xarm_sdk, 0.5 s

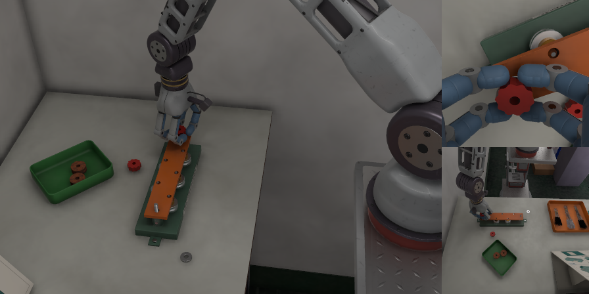R 714 -286 64, -1 1 -100, 36 93 1, 6, tips 18 -12 129, 18 10 129, -18 10 129, -18 -10 129. Base. Camera 441 735 972, 13 -73 -67, -99 -16 -2
arm.set_servo_cartesian([714.0, -285.7, 64.0, 179.7, -0.5, 159.2])
arm.set_gripper_position(41)
arm.move_thumb(18.3, -12.0, 129.2)
arm.move_index(18.4, 10.0, 129.2)
arm.move_middle(-18.4, 10.0, 129.1)
arm.move_ring(-18.4, -10.4, 129.2)
base.move(0.0, 0.0, 0.0)

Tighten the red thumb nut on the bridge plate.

arm.set_servo_cartesian([712.9, -284.9, 65.1, 180.2, -0.4, 89.5])
arm.set_gripper_position(0)
arm.move_thumb(18.3, -6.2, 126.5)
arm.move_index(18.4, -0.3, 124.2)
arm.move_middle(-18.4, 0.5, 124.7)
arm.move_ring(-18.4, -0.8, 124.4)
base.move(0.1, 0.0, 0.0)
